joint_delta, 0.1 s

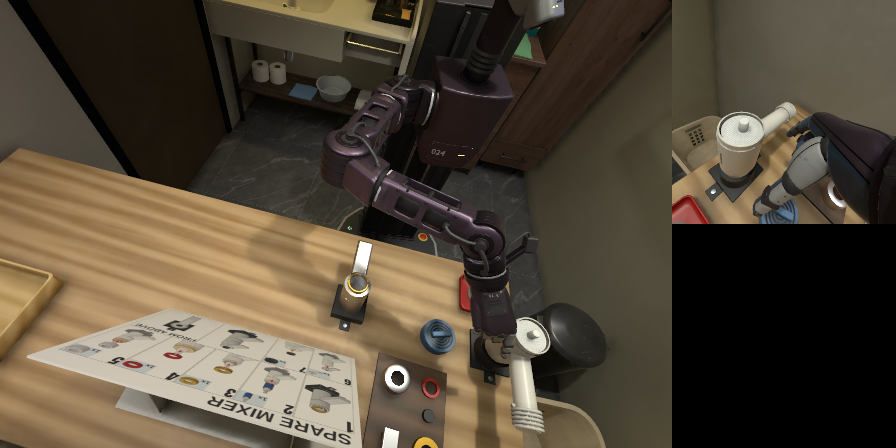R joints 99 28 -92 92 75 -57 70, 579 25 161, -5 36 -93, 99 14 0, 60, tips 12 -10 103, 13 89 104, 5 36 63, -8 34 56, -18 33 50. Torso joints 553. Base. Camera 763 -305 693, -57 3 -82, -8 99 10

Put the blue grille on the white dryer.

R502512472524467472494501t500500500i500500500m499500500r500501500l500500500 B500500500
